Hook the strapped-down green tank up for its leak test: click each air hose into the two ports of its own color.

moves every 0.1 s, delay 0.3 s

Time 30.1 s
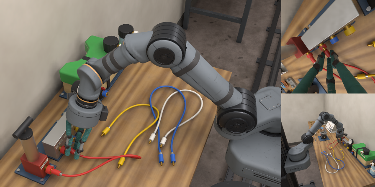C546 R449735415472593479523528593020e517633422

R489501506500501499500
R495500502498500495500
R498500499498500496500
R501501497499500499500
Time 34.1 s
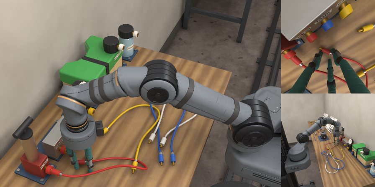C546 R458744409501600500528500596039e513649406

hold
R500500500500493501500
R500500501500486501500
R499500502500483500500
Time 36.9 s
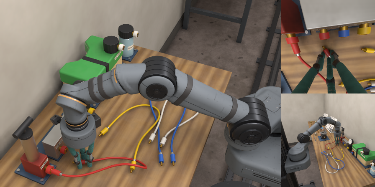C546 R457744411500600500480500598021e512648407

R505478497499509507500
R506478498499514508500
R506480498498516505500
R507483498496516501500
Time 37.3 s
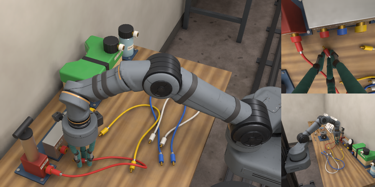C546 R458738410493600499487500599021e518642406

R504495500491513499500
R500507501487510499500
R495510502484508499500
R492507502484507499500
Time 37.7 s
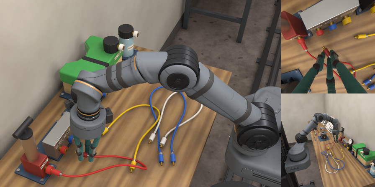C546 R461732409488599494509507599021e524637406

R490503503488505500500
R490502503492503500500
hold
R498500501
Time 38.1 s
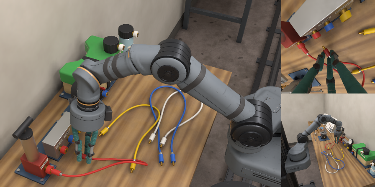C546 R458735410488596475520527594021e520640416

R500499500500500501500
R500500500
hold
hold
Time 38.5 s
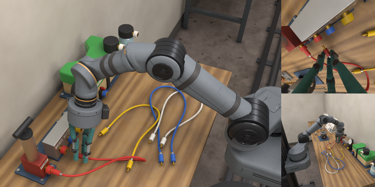C546 R456735411487595472521530593021e518641418

hold
hold
R495501502
R491501504500499500500
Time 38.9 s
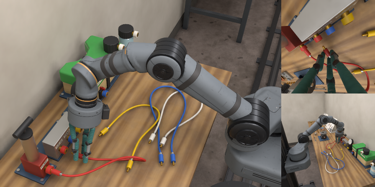C546 R456735411487595472521531593021e518641418

R490501505
R492501504
R494500503
R494499502
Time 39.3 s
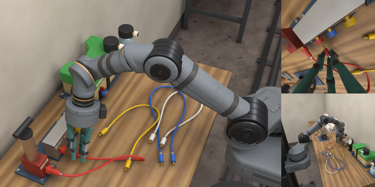C546 R453736412488595472520530593021e516643419

R492500504
R491500507
R489501509501501501490
R488501510502501502500
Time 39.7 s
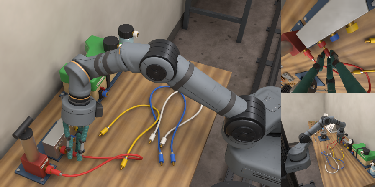C546 R451736413488595471520531593020e514645421

R485501513502501503500
R482501515502501504500
R484500514
R485500513
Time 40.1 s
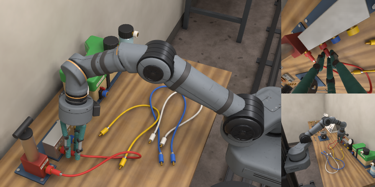C546 R449736414488595472520530593020e511647422

R490500508502501503500
R496500503501501502500e505501496
R500500500500501501500e506500496
R502500498
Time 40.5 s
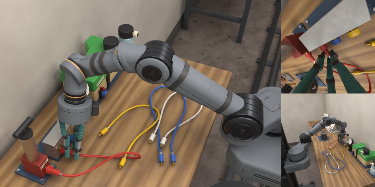C546 R449736414489595471519530593020e511647422

R503500498
hold
hold
R503500498500500499516
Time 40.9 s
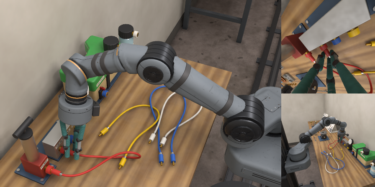C546 R449736414487595472520531593020e513647421

hold
hold
hold
hold
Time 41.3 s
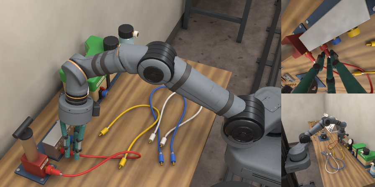C546 R449736414487595472520530593026e513646421

hold
R501495500500499500500
R502486500502497501500
R506483501505494504500
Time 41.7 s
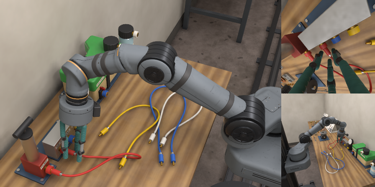C546 R450736413488595472520530593036e513646420

R510486502508489507500
R512489504509487508500
R514493507510486507500
R515496508511486506500
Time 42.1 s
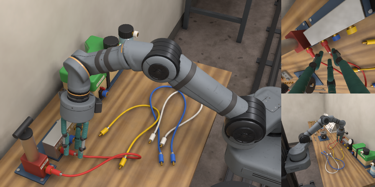C546 R452730414485596477509525596036e518641417

R515497507511486506500
R516497507511485506500
R517498508511485505500
R517499509511485504500
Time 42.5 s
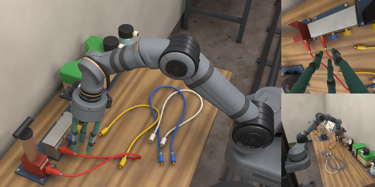C546 R458727417478597488486509599036e528634412

R516500508510485504500
R517500508510485503500
R518500508510484502500
R518501508510484502500
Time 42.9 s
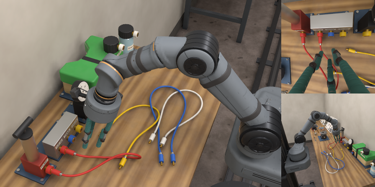C546 R465727420472596497464492593036e537629409

R518501509509484501500
R518501508508483500500
R518501509507483500500
R519502508507482499500
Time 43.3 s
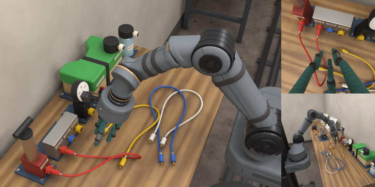C546 R474727424468595504443478579036e545625407

R520501508507482499500
R520501508506482499500
R519501509506482499500
R519501509506483498500
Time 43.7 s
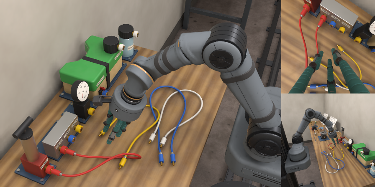C546 R482727428467594505424470558036e551622407

R519502508506483498500
R519502508506482499500e514499502
R519501508506482499500
R520500508507482498500
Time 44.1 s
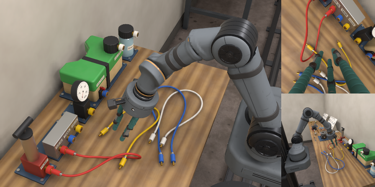C546 R490728431467594505411468533036e556620409

R519501509507482498500
R519502509506482499500
R520501508506482499500
R520501509506482499500e508495503
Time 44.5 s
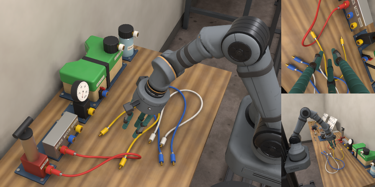C546 R499728435468594505406467504036e562620409

R519502509506482499500e507494503
R518502509507482498500e507496502
R520501508507482498500e507497502
R519501507506483499500e508497502
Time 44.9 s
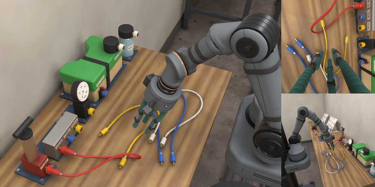C546 R507729439467594505408469476036e566618410

R516501508505484499500e507498503
R512501506504488499500e504498502
R506501502502495499500
hold
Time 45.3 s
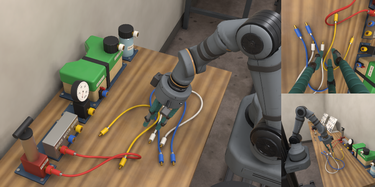C546 R515729442467594505417474450036e570617411

hold
hold
hold
R495504495498503495510
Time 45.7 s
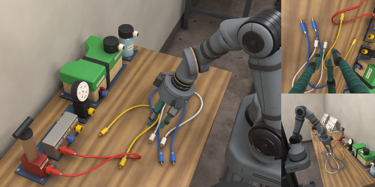C546 R517729443467594505420475446036e570616411

R490508490496506490500
R487512488496508487500
R488513488496509486500
R490514489497510486500
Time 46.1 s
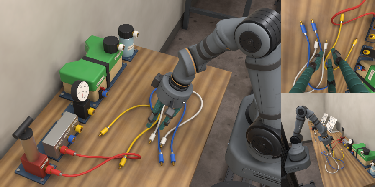C546 R514731441475597504416480450040e565616412

R491516491497509487500
R494518494498506491500
R497518497499503496500
R499513498
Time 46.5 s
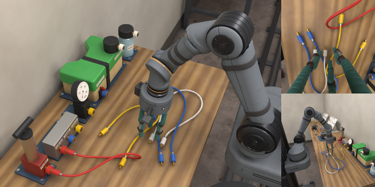C546 R510737436496600501407497463046e549621415

R500508500500500501497
R500505502500497501500
R501505506499493500494
R501505510499490500500
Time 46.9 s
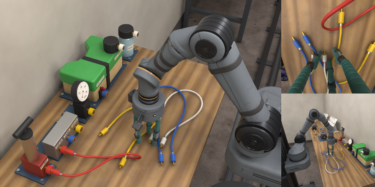C546 R509742435500600501406500466046e544624417

R500505513498488500497
R499504512498489500500
R498504509499491500500
R498504505
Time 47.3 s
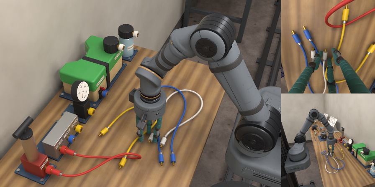C546 R510743439500600501411501454036e544624419

hold
hold
hold
hold
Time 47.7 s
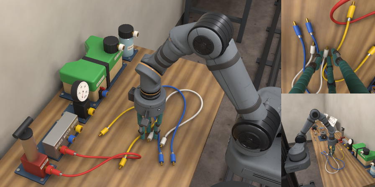C546 R510743441501600500415501448035e543624421

hold
hold
hold
hold
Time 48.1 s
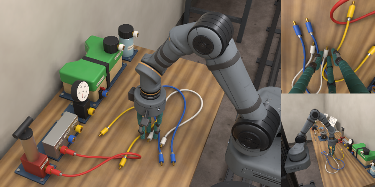C546 R510743441501600500415501448035e543624421

hold
hold
hold
hold
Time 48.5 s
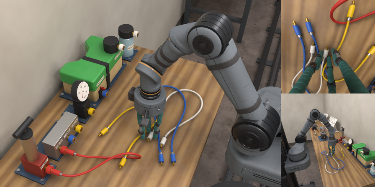C546 R510743441501600500415501448035e543625421

hold
hold
R498502501
hold
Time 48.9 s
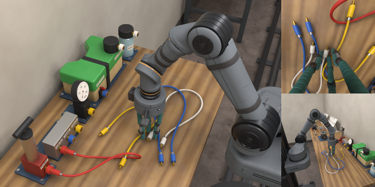C546 R510743441501600500415501448034e543625421

R501503502499499501500
R503504504
R503505503
R503507501
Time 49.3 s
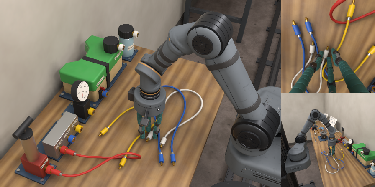C546 R510743441500600500415500447034e543625421

R503507501500500500490
R503507501500500500490
R502507501500500500490
hold
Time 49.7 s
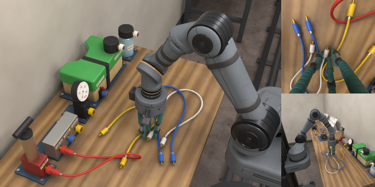C546 R511744442499600499415499447033e543625422

R502507502
hold
hold
R502507502500500500477
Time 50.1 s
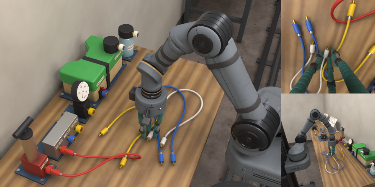C546 R511744442499600499415499447031e543625422

hold
hold
hold
hold
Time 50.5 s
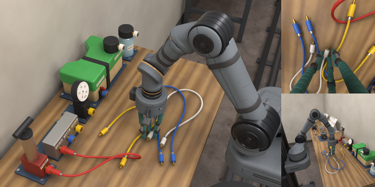C546 R511744442498600500416499446030e544624421

hold
hold
hold
hold
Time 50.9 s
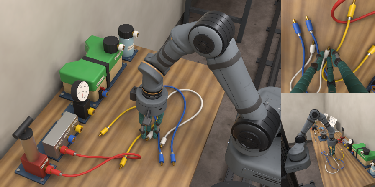C546 R511743442498600500416499446029e544624421

hold
hold
hold
hold
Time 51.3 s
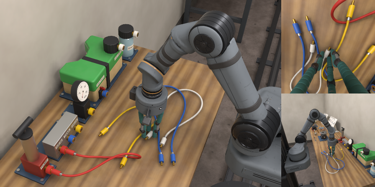C546 R511743442498600500416499446027e544624421

R501506500
R500503499
R498502493
R495502488
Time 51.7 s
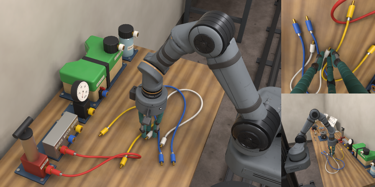C546 R511743442499600500416499447027e544624421

R493503484
R493503483
R494502485
R496502489500500500514
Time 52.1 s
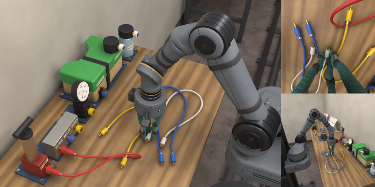C546 R509743438499600500415500447022e543624419

R498503494
hold
R500502500
hold
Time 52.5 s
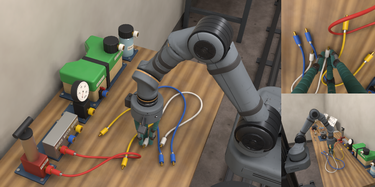C546 R507744433500600501415500447028e542625416

hold
hold
hold
R500502501500505500500
R501502503500510500503
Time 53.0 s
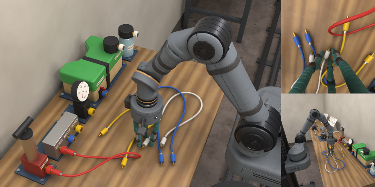C546 R507744433500600500415500447036e542625416

R501502503500509500503
R502502503500506500503
R503504502
R502506502
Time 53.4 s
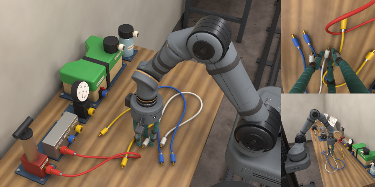C546 R507744434500600500411500455039e542625417

R502507501500501500473
hold
hold
hold
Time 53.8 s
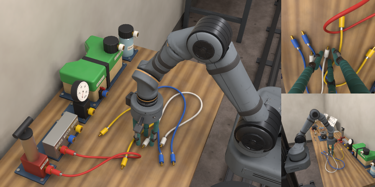C546 R507744434499600500409499458039e542625417

hold
hold
R499506502
hold
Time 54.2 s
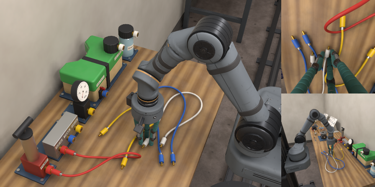C546 R508744434500600500409500458023e542625417

hold
hold
R499492502501502502500
R499478503502505504500
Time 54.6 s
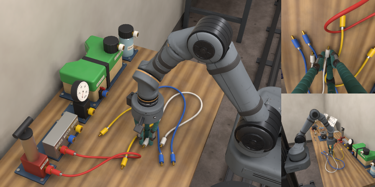C546 R508744434500600500409500458022e542625417

R502467510503509507500
R503465519504513509500
R504472529504515510500
R505480537504515510500
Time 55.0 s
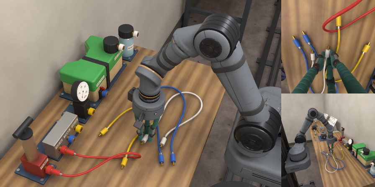C546 R508736436494600503406495465021e550620414

R506487543503516510500
R506491546502516510500
R507493548501516509500e508502514
R508494549500517508500
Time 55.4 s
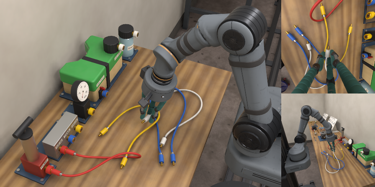C546 R510726451480597511403481487021e560615415

R509494550498518507500
R509494552497518506500
R508495553496518504500
R509494553496518503500
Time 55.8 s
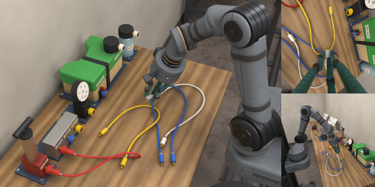C546 R514723473471594517406469513021e562616423

R510494553496518502500
R510494553496518501500
R510494552497518499500
R509495550498518496500
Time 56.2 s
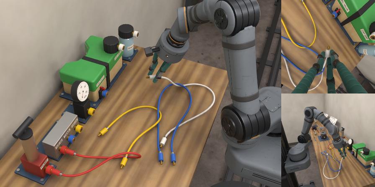C546 R518720496471594518415466540021e559619437

R508495548499518494500
R507495547500517493500e486514531
R503495545501517492500
R497496542502517491500
